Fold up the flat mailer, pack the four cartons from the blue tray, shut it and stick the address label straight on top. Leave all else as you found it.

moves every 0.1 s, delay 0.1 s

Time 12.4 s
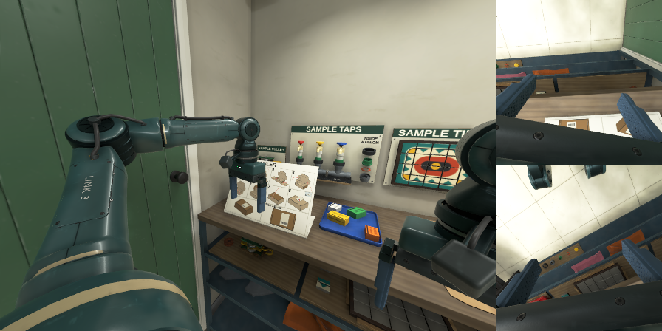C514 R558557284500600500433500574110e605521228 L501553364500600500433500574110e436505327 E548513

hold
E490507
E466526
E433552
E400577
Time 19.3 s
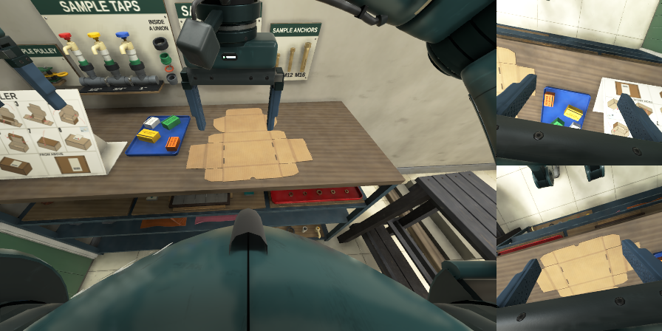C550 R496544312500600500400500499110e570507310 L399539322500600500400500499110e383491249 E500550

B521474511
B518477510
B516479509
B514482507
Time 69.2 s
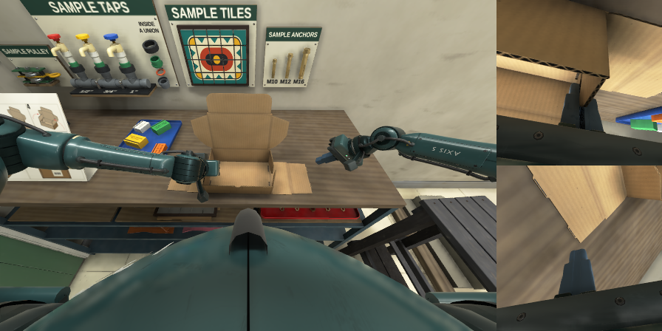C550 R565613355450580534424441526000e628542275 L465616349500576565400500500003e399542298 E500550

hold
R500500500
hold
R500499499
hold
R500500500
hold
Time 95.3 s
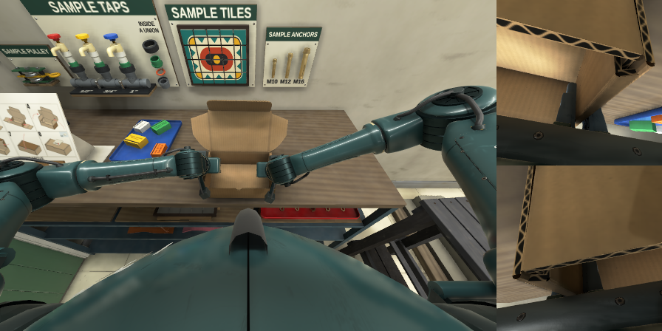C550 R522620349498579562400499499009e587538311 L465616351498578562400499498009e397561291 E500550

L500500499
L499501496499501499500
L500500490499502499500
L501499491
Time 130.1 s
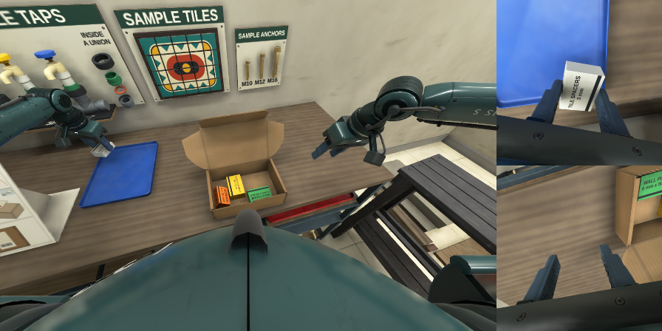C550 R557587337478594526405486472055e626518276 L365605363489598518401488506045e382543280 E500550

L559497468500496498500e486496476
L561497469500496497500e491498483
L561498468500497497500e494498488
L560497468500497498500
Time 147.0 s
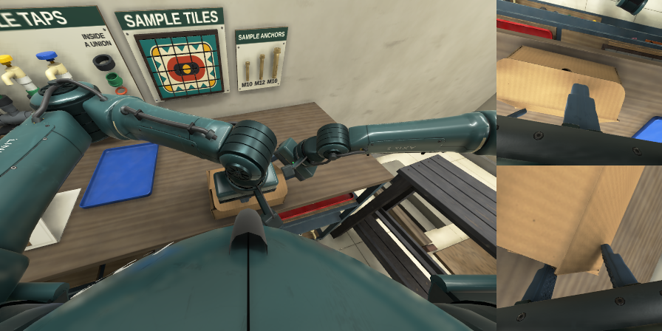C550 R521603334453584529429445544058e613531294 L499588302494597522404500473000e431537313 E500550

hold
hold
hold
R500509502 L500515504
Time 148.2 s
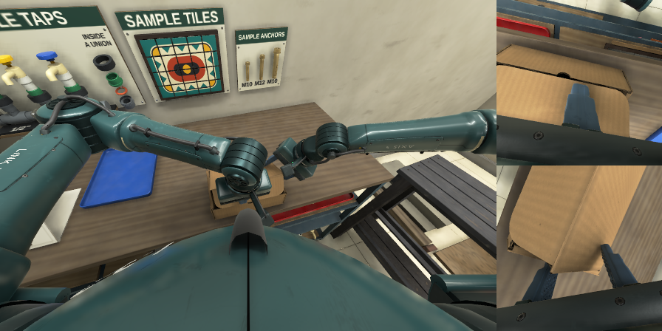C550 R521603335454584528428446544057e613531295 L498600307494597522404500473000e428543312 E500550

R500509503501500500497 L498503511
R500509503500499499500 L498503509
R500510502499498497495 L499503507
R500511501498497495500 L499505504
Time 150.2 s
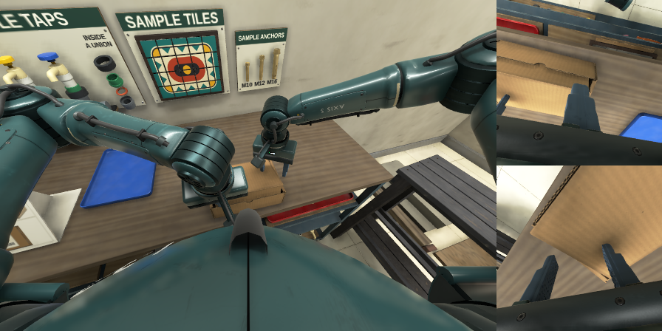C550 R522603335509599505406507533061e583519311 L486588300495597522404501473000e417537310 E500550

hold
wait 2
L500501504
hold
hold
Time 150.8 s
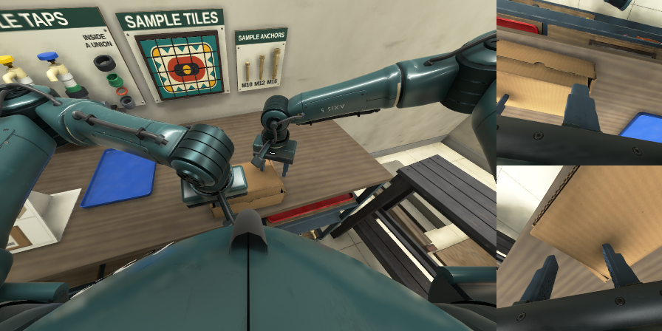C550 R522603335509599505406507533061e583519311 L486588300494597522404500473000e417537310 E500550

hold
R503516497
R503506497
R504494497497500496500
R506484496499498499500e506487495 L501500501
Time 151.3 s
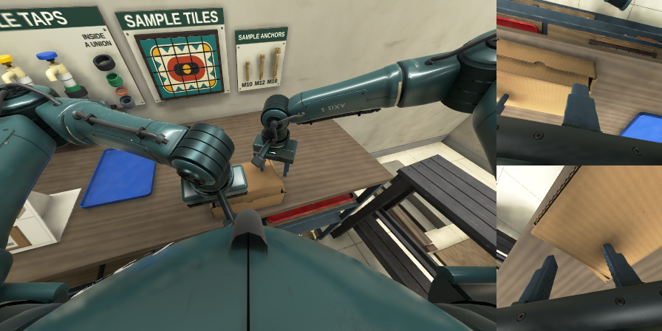C550 R523603334510599504406508533063e583519310 L486588300494597522404500473000e417537309 E500550

R513483495502494506500 L506503501501500501500
R521491493503491513500 L513507503502500501500
R526500492504490517500 L520510505503500501500
R525504491505489519497 L525512506504500501500
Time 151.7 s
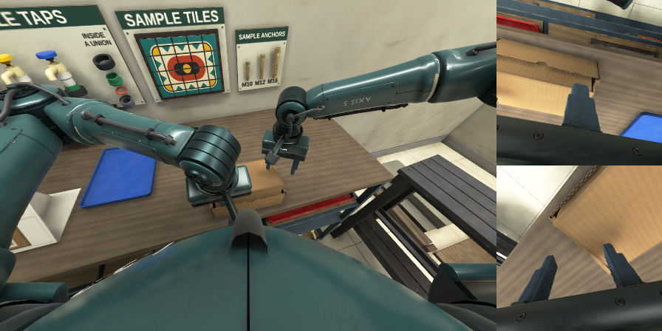C550 R528597331501600506404500526064e594516305 L488589300494597523404500473000e420537310 E500550

R521509489505489519500 L527514505505500501500e533503508
R518514488505489518500 L528514505505500501500
R512517488504490517500 L528514506505500501500
R506518489503492514500 L528515507504500501500
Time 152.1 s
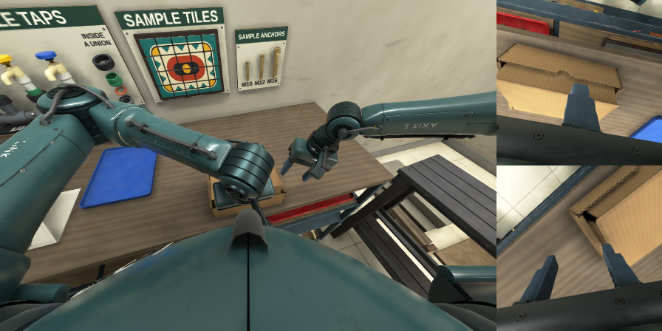C550 R537601327473596510405472510061e617524290 L499594303492595529404500473000e434539313 E500550

R502512493502495508500 L525517509504501501500
L521518510504501500500
R500501500 L513518511503500500500
L506517511
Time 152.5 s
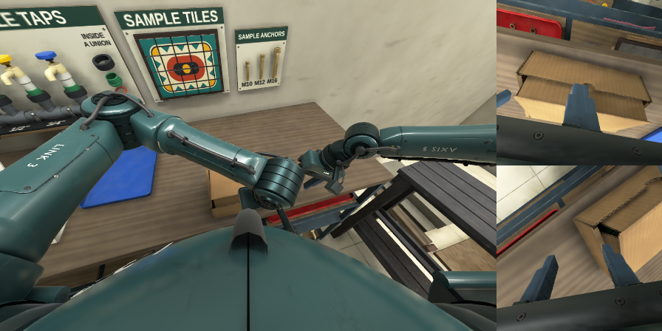C550 R539605324459591511409459501061e623530283 L510601307490593535404500474000e445542314 E500550

L501511507
hold
hold
hold
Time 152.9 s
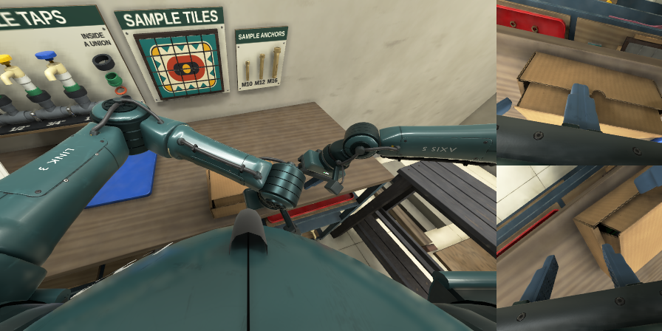C550 R539606324459591511409459501061e623530283 L511606310490593536404500473000e446545314 E500550

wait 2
L500500499
L500500498
L500500497
hold
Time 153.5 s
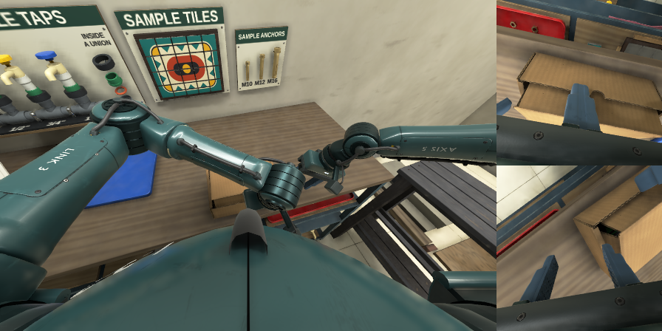C550 R539606324459591511409459501061e623530283 L511606309490593536404500473000e446545314 E500550

hold
hold
R496505500500501500500 L499500503500501500500
R492509499 L497499505500502500500
R492511499500501500500 L496500507
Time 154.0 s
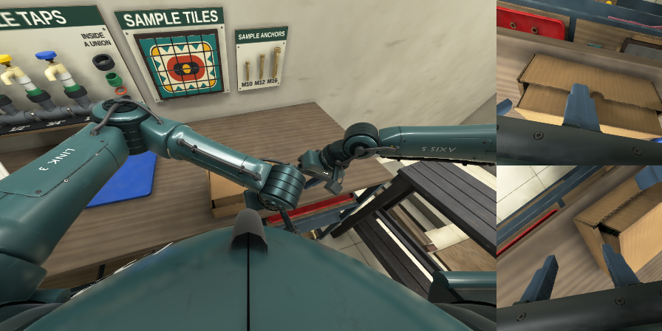C550 R538606324459591511409459501061e622530284 L511606309490593536403500474000e446545314 E500550

R496510499 L497501507
R498510499 L499501507
R499509500 L499500507
R499506500 L498496506
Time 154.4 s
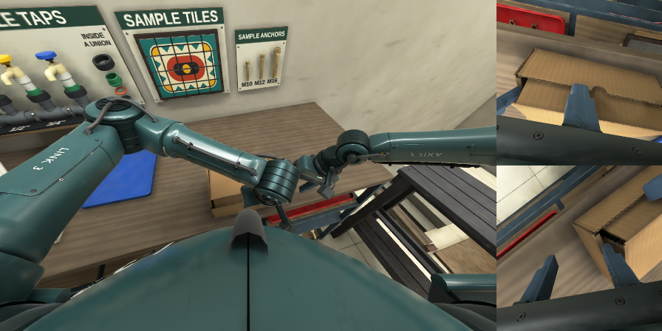C550 R536610324459591511409459502061e621532286 L510606312491593536403500475000e444544314 E500550

L498493505e498492501
Re497499503 L498489505
L499485506
L498481508
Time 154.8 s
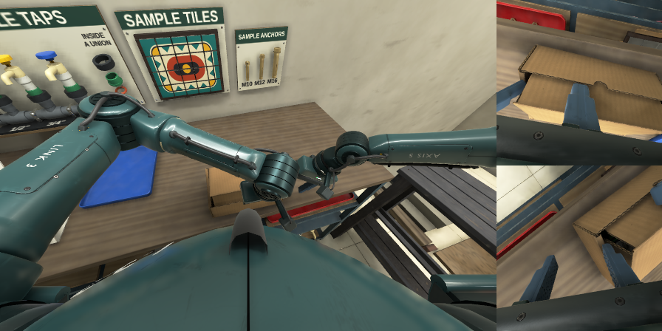C550 R536610324458590512409458502061e621532286 L509603313491593536403500475000e443541314 E500550

L497477510
L497473513
L496470517
L495469522
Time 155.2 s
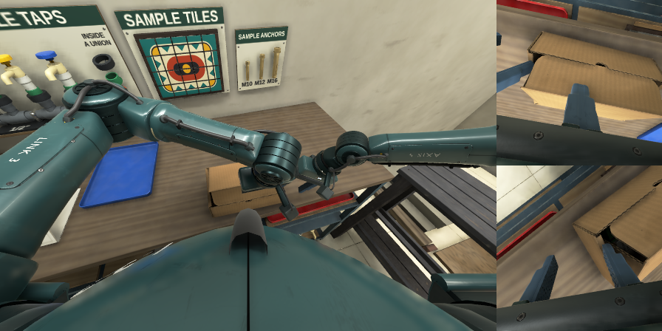C550 R536610324458590512409458502061e621532286 L509593316491593536403500475000e441537315 E500550

L494469525
L493471530
L492474534501500501500e489484498
L491478537e490486498
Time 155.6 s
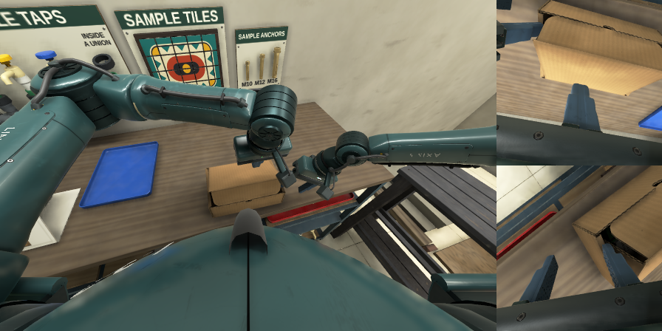C550 R536610324458590511409458502061e621532286 L506580326491593536403500475000e436530314 E500550

L490481539e492490498
L490485542e493493498
L489490544e494494498
L490495542e497497499
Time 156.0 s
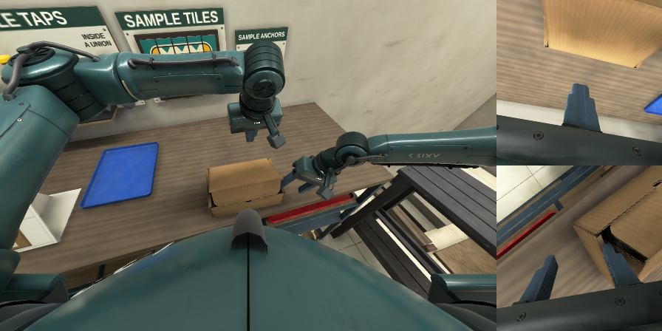C550 R536611324458590511409458502061e621532286 L502572343491593536403500475000e433526313 E500550

L491500538e499502500
L492504532
L494505525
L497504515
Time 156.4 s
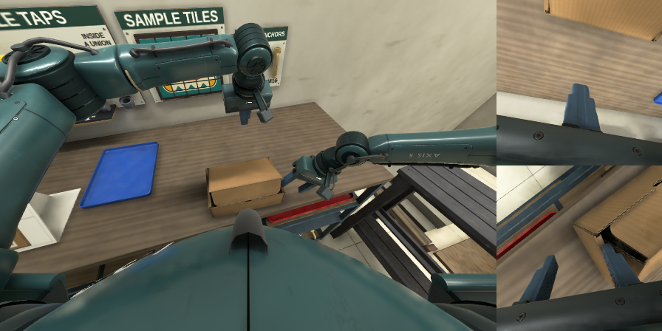C550 R536611324458590511409458502061e621532286 L497572358491593536403500475000e433526313 E500550

hold
hold
hold
L504503486
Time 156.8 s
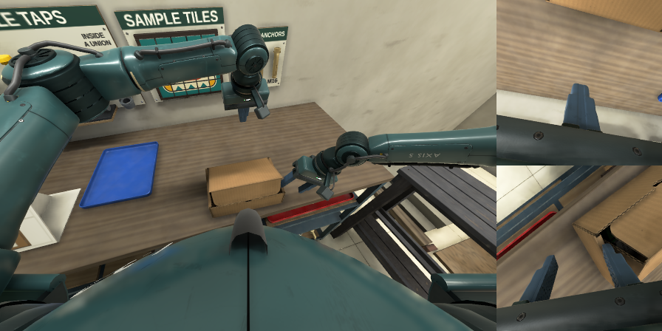C550 R536611324458590511409458502061e621532286 L497573362491593536403500475000e433526313 E500550

L508506471
L511509458501500500500
L512510452e501500500
L513511448501500500500
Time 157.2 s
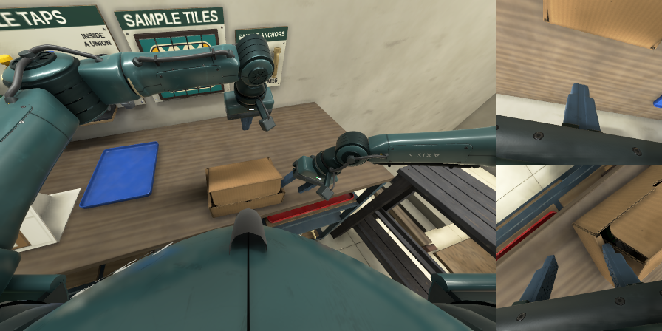C550 R536611324458590511409458502061e621532286 L500575352491592537403500475000e432528313 E500550

L514511447
L514513447500500501500
L514515448500500501500
L513521451e524508502
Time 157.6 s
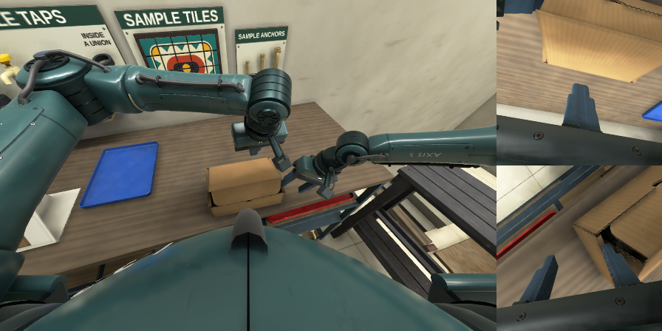C550 R536610324458590511409458502061e621532286 L506579330490592539403500475000e436529314 E500550

L511529456500500500500
R501506500 L509536470
R501507500 L507539484
L503535499501500500500
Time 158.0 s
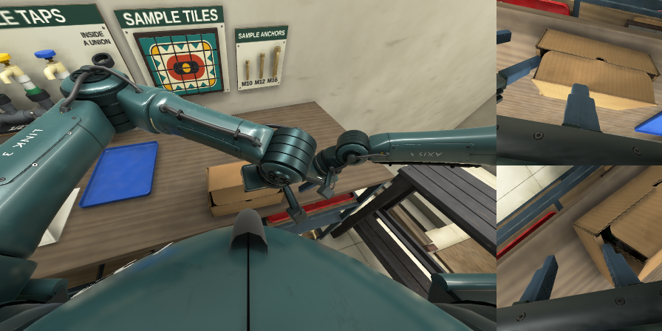C550 R536610324458590511410457502061e621531286 L511590312489591540403500475000e446534315 E500550

L501527508
L499516512
L498507513
L497502512
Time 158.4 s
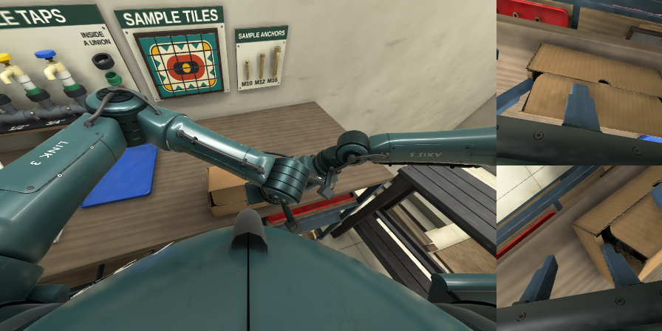C550 R536610324458590511410457502062e621532286 L511602313489591541403500475000e447540314 E500550

L497500511
L498497509
L499493507
L499489506
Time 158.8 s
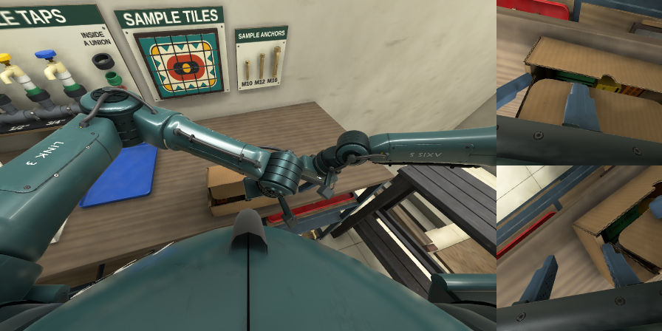C550 R535610324457590511410457502062e621532286 L510602317490591540403500475000e445540315 E500550

L498485507e498489500
R502507500 L498482508e497487500
L498481509e494486501
L497481510
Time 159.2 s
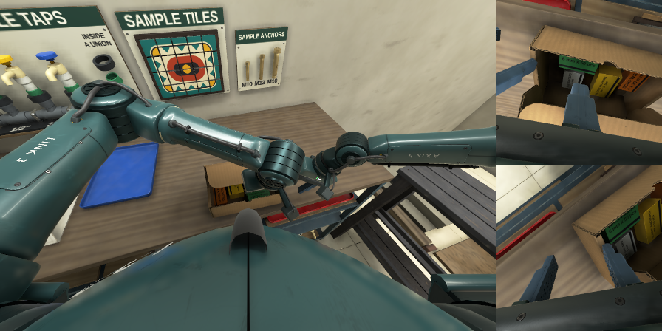C550 R535611324458590511410457502062e621532287 L510597319489591541403500475000e444537315 E500550

L497481512
L498488508
L499496504
hold
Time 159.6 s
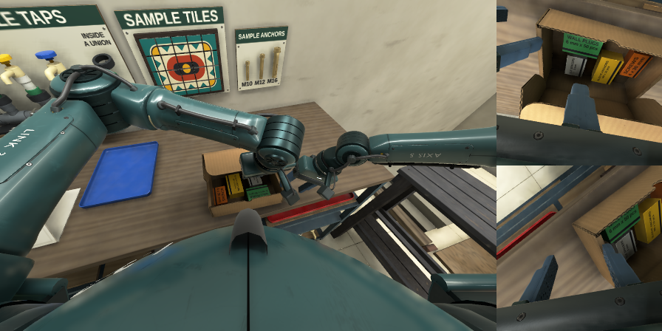C550 R536610324457590511410457502062e621532286 L509589322490591541403500475000e442532315 E500550

L500501501
hold
L500502499
L498503491500499501500
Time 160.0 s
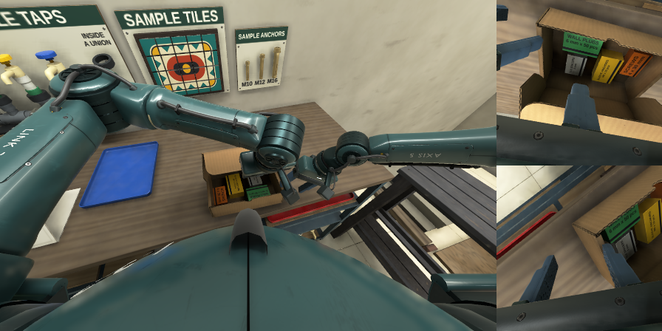C550 R536610324457590511410457502062e621532286 L509589322489591541403500475000e442532315 E500550

L494504481500498503500
L484506477500496505500e504489500
L474508478500494508500e501483500
L466510483499493509500e499480498
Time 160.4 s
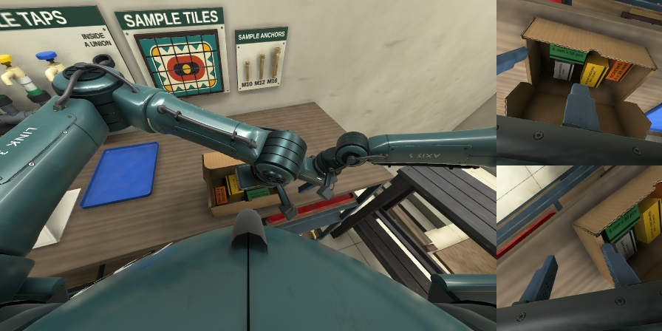C550 R536611324457590511410457502062e621532286 L504591315483590541404495471000e443532315 E500550

L463512488499492510500e497485498
L463514493499492509500e492491499
L465518497499493508500e493493499
L472525503499496506500e492499500
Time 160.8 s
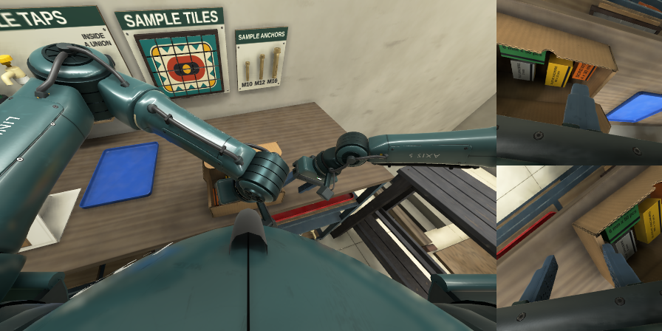C550 R536611324457590511410457502062e621532286 L489597310467587537410482461000e441525314 E500550

L479530510500498503500e493508500
L484533513
L486532514e487523500
L488527512
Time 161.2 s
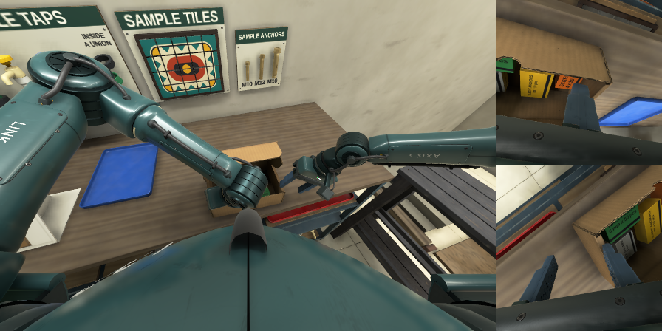C550 R536611324457590511410457502062e621532286 L480609313462585536412478458000e438528314 E500550

L491522509
L494514507
L497509504
L498505503
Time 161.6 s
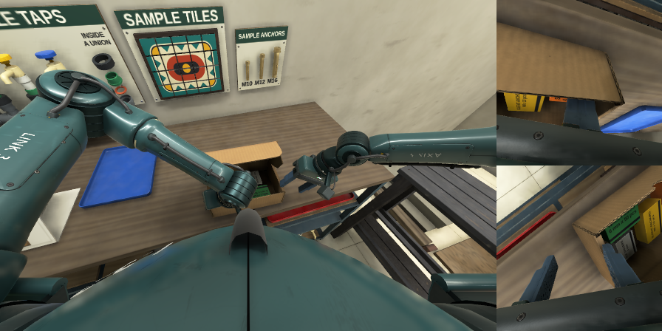C550 R536610324457590511410457502062e621532286 L477616317462585536412479458000e434534314 E500550

L498506503
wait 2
L499504502
L500503502
L503503502
L505503503
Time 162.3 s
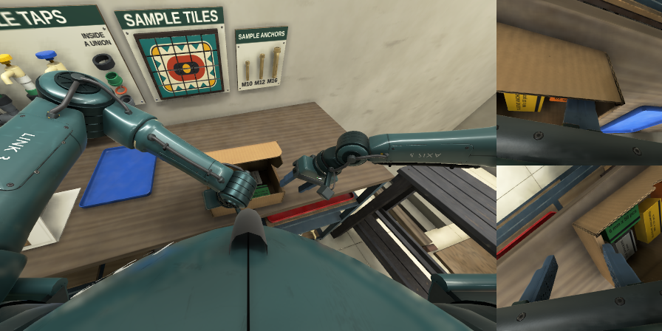C550 R536610324457590512410457502062e621532286 L477616317462585536412479458000e434534314 E500550

L507503503
L506503502
L505503501
L504503501
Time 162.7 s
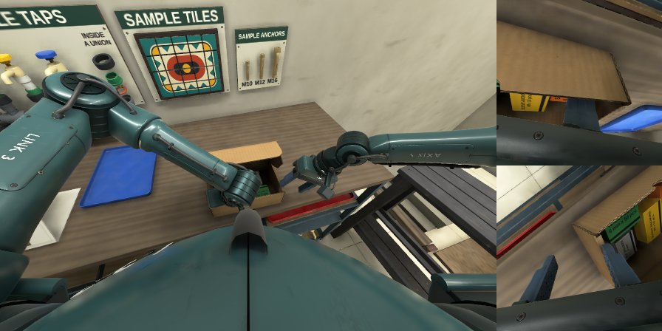C550 R536610324457590512410457502062e621532286 L479616318462585536412478458000e436534314 E500550

L504503501
hold
hold
hold
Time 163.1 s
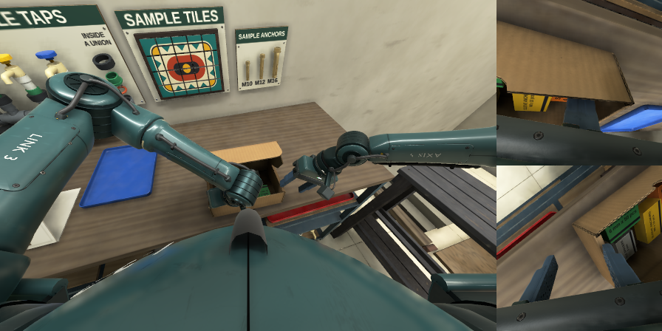C550 R536610324458590512410457502062e621532286 L479616318461585536412478458000e437535314 E500550

L504495499
L505486496
L508475490500499500500
L508469485499498503500e514483500
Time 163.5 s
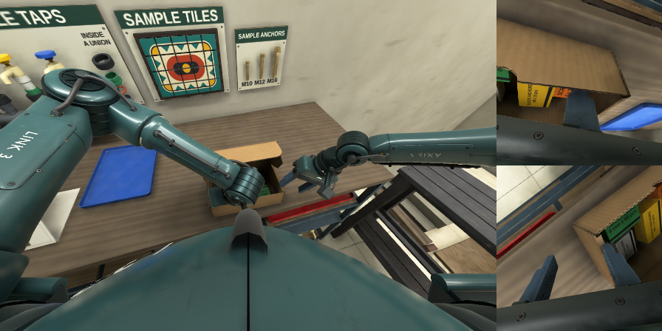C550 R536610324457590511410457502062e621532286 L480612316462585536412478458000e436533314 E500550

L496468480498494511500e521475500
R502506499 L478471475496490516510e522468497
R503500500 L467483471491487510509e495477497
R505493501499501498500 L463496469486484500515e465494496
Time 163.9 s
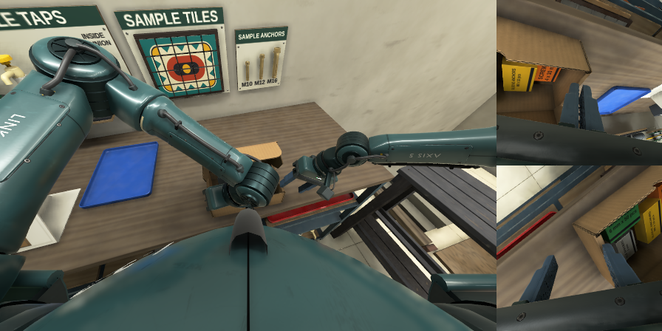C550 R536611324458590511410457502062e621532286 L477600307446580528421464451008e443524314 E500550

R508483504497504498500 L463506470483483491500
R511474508495508499503 L465508474484483485519
R514471511492512500500 L469502491490481481500
R514471514490514500500 L474493510498479481518
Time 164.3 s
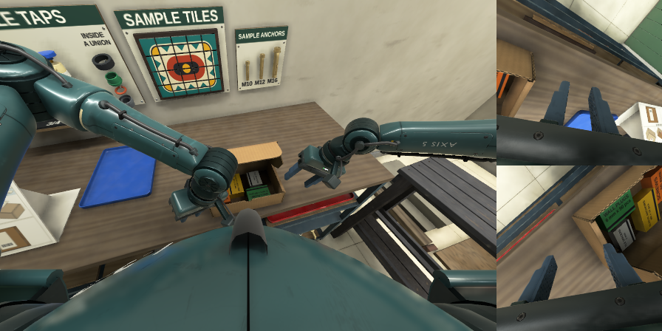C550 R540602326460591510410459512064e622529284 L462601295457590497428464441031e421523310 E500550

R507471517489515500500 L479485524504478481500
R499473520489516500504e489485512 L483481532507479481516
R488476521490515500500 L492479537509482479500
R480480521491513500500 L503478539510486477511
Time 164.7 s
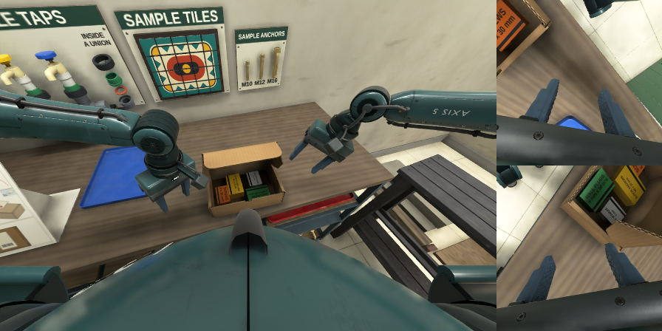C550 R541591334461592504415463538068e621524285 L454595306487599494443488419057e393523293 E500550

R477483520492511500500 L513477540511489475500
R477485519493511500500 L518477540511492475505
R480488516495509500500 L517479535510494478500e488505485
R484491512496507500503 L514483528509495482500e492503489
